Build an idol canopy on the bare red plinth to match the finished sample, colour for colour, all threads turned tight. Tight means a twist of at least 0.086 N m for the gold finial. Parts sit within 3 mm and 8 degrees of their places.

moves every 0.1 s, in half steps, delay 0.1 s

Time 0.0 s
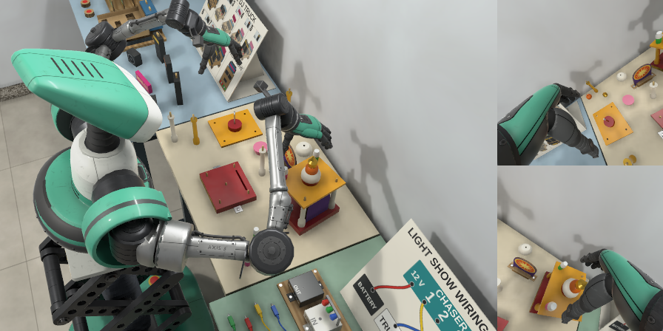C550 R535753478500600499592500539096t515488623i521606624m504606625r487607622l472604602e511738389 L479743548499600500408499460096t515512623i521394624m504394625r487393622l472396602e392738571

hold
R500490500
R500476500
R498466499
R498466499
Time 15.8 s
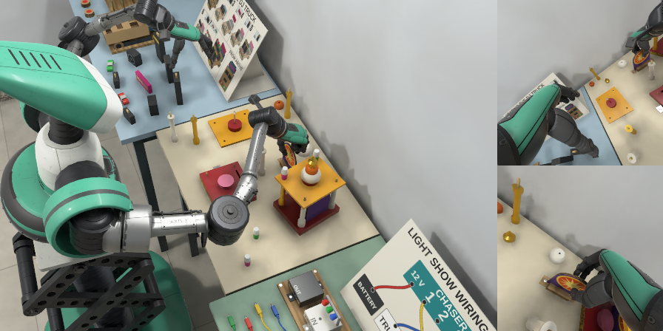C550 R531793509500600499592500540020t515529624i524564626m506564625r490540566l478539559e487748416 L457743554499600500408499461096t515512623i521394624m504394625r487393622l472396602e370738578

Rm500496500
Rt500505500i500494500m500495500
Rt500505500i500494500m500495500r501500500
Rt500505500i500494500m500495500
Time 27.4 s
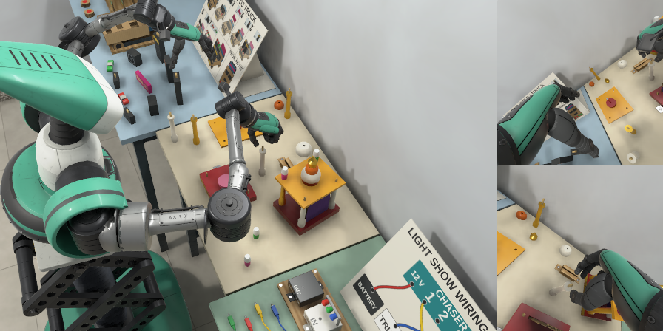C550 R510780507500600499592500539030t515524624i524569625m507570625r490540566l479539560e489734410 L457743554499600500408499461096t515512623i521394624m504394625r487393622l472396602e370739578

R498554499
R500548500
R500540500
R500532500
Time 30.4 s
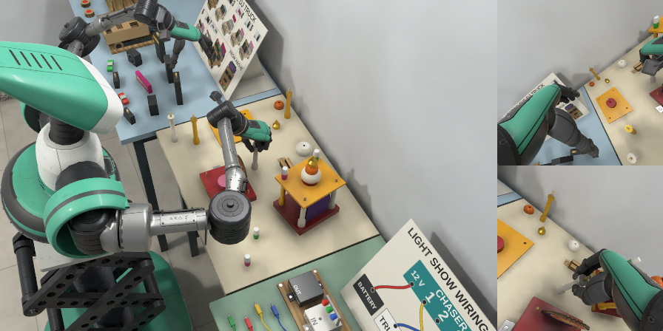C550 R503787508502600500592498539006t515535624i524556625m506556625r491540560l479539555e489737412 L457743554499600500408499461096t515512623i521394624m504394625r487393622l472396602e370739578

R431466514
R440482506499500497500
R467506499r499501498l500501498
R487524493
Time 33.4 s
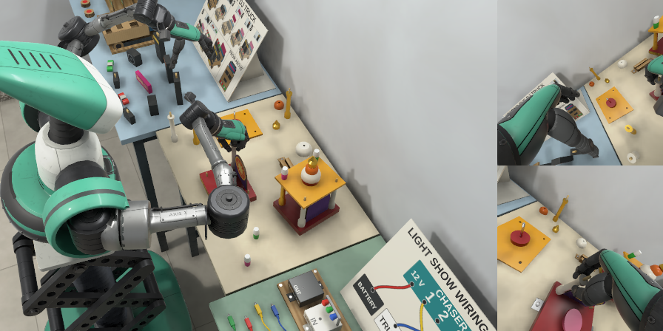C550 R488788509505600501592495539011t515533624i524559625m506559625r490543556l478542550e488739416 L457743554499600500408499461096t515512623i521394624m504394625r487393622l472396602e370738578

Rt500491500i500510500m500511500l500499503
Rr500498507l501498506
Rr500499505l501499503
Rm500501500r500500504l501498503
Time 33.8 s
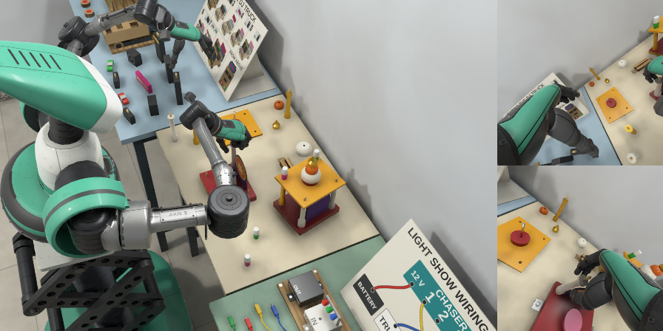C550 R488788509505600501592495539030t515524624i524569625m506570625r490541561l478540555e488739416 L457743554499600500408499461096t515512623i521394624m504394625r487393622l472396602e370738578

Rr500500502l500499503
Rr500500502l500500503
Rr500500502l500500502
Rr500500502l500500501
R502498501
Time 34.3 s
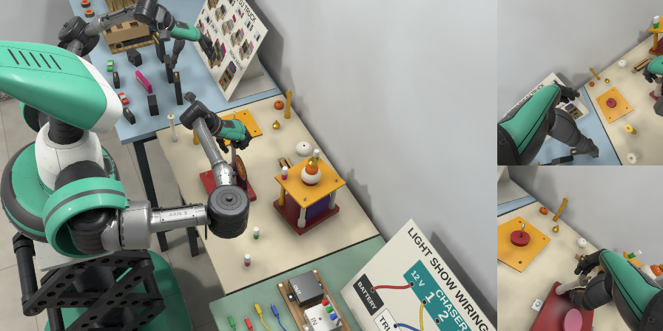C550 R488788509505600501592495539031t515523624i524569625m506570625r490541565l478539559e488739416 L457743554499600500408499461096t515512623i521394624m504394625r487393622l472396602e370738578

hold
hold
R498490499
R498476499
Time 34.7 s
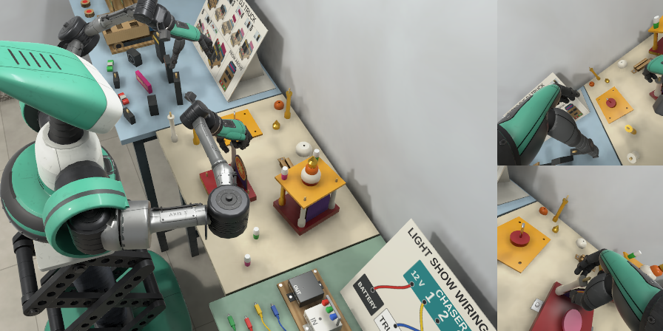C550 R488788509505600501592495539031t515523624i524569625m506570625r490541566l478539559e488739416 L457743554499600500408499461096t515512623i521394624m504394625r487393622l472396602e370738578

R500458500
R497442501500498500500
R481448517500490500500
R455472541497480501500
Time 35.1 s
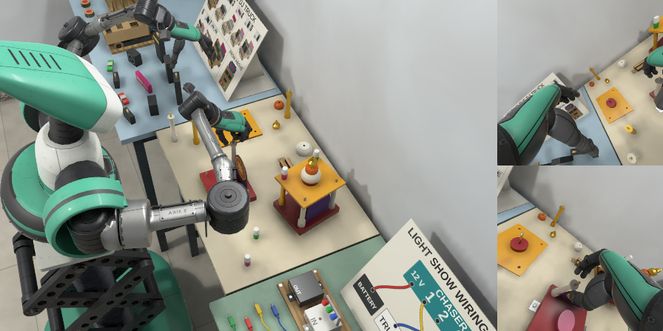C550 R487778510505600501591495540031t515523624i524569625m506570625r490541566l478539559e488735416 L457743554499600500408499461096t515512623i521394624m504394625r487393622l472396602e370738578

R438492561497472503500
R433500567499468502500
R431502567499466502500e483508553
R430502566499466504500
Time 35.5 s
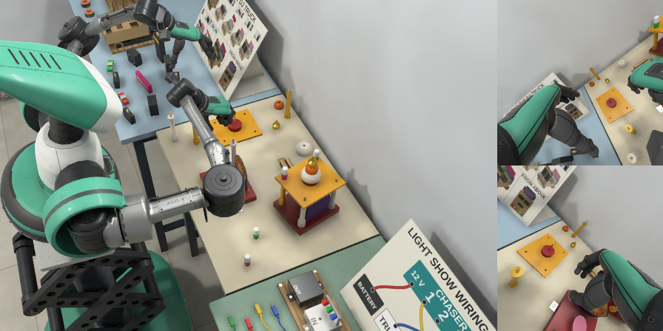C550 R474777523503600500581497559031t515523624i524569625m506570625r490541566l478539559e486733426 L457743554499600500408499461096t515512623i521394624m504394625r487393622l472396602e370738578

R430502564501468504500
R436500560501470503500
R448504549499476502500
R464508534500484500500e484486526
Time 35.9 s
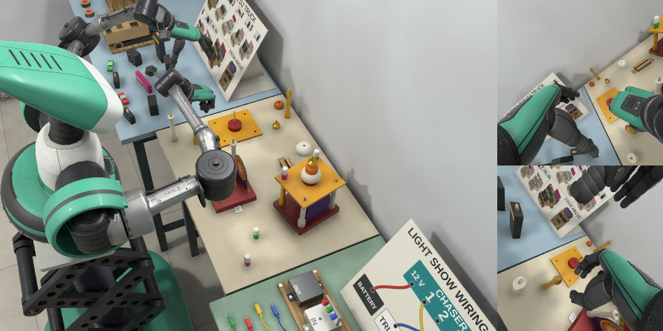C550 R459777536501600499564500576031t515523624i524569625m506570625r490541566l478539559e481734438 L457743554499600500408499461096t515512623i521394624m504394625r487393622l472396602e370739578

R481508519502490501500e491480514
R494504506
hold
hold
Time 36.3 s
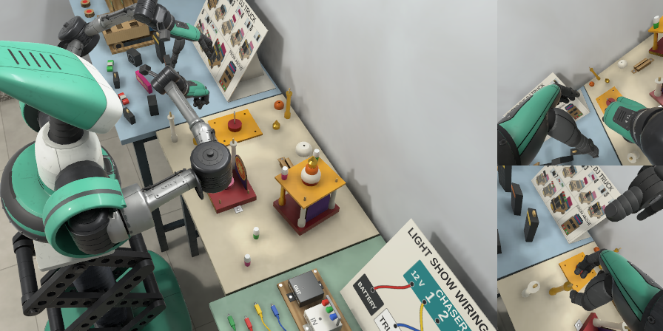C550 R456779540501600499560500580031t515523624i524569625m506570625r490541566l478539559e478731442 L457743554499600500408499461096t515512623i521394624m504394625r487393622l472396602e370738578

hold
R500524500
R500548500
R500554500
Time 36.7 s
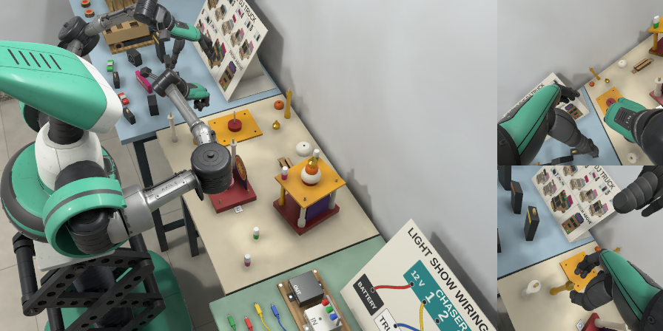C550 R456782540501600499560500580031t515523624i524569625m506570625r490541566l478539559e478732442 L457743554499600500408499461096t515512623i521394624m504394625r487393622l472396602e370738578

R500548500
R501540498
R499532497e501528498
R500518500e501524498
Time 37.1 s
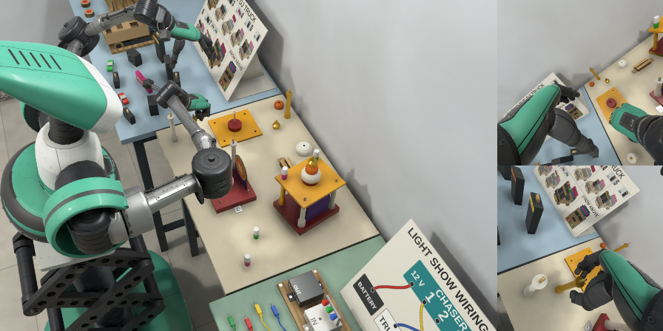C550 R456792540501600500560500580031t515523624i524569625m506570625r490541566l478539559e478737442 L457743554499600500408499461096t515512623i521394624m504394625r487393622l472396602e370738578

R500506500e501512498
hold
hold
Rt500502500i500497500m500497500
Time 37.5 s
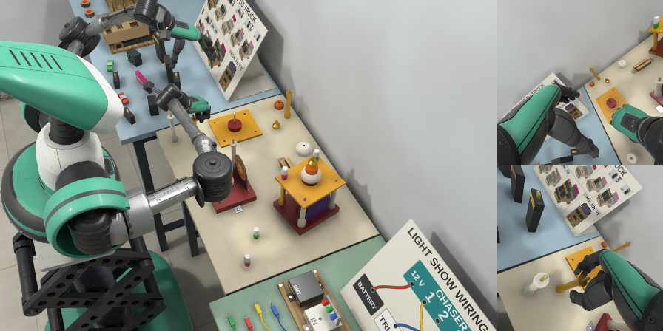C550 R456794540500600500560500580031t515523624i524569625m506570625r490541566l478539559e478740442 L457743554499600500408499461096t515512623i521394624m504394625r487393622l472396602e370739578

Rt500504500i500495500m500495500
Rt500504500m500495500
Rt500504500i500495500m500495500
Rt500504500i500495500m500495500
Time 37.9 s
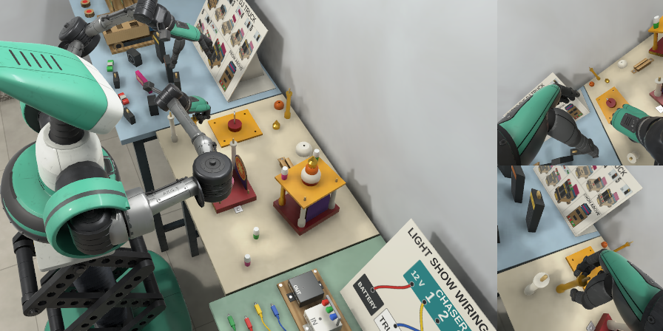C550 R456794540500600500560500580023t515527624i524565625m506565625r490541566l478539559e478740442 L457743554499600500408499461096t515512623i521394624m504394625r487393622l472396602e370739578

Ri500495500m500495500
Rt500504500i500495500m500495500
Ri500495500m500495500
Rt500504500i500495500m500495500
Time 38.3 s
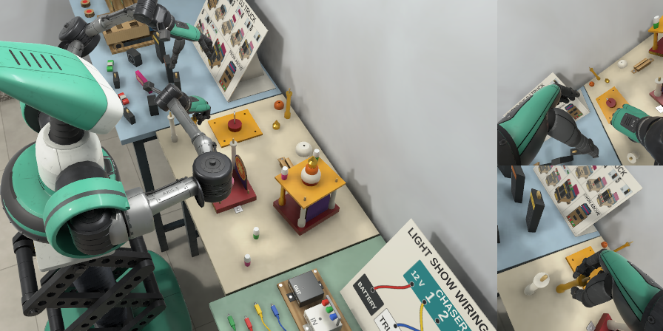C550 R456794540500600500560500580013t515531624i524559626m506559625r490541566l478539559e478740442 L457743554499600500408499461096t515512623i521394624m504394625r487393622l472396602e370739578

Rt500504500i500494500m500495500
Rt500499500i500497500m500495500
Rt500501499m500499499
Rt501506498i499497498m500498498r500500499
